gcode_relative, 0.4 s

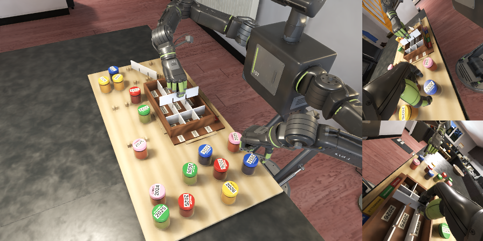R 423 -86 113, 0 8 -100, -1 100 8, 0, tips 15 39 124, 23 53 126, 7 54 125, -10 43 56, -22 42 51. L 328 274 114, 0 0 -100, -27 96 0, 39, tips 15 -10 124, 15 -84 125, 6 -44 74, -10 -40 66, -21 -39 60. Base. Camera 741 654 759, -29 -65 -70, -92 40 0

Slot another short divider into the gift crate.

T1 G91 G1 X-1.3 Y-0.6 Z-6.9 A1.1 B-1.3 C-1.5 S0.5
T2 G91 G1 X0.0 Y0.0 Z0.0 A0.0 B0.0 C0.0 S39.2
